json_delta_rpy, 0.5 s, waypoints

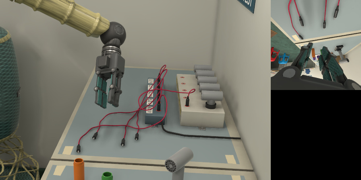R 609 -523 143, -6 -69 -73, 87 -40 31, 31. Camera 643 -1654 627, 4 93 -37, 100 -3 3

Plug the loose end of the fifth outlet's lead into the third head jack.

{"arm": {"position": {"x": -67.7, "y": -46.4, "z": -45.4}, "rotation": {"roll": -13.3, "pitch": 17.0, "yaw": 14.1}}}
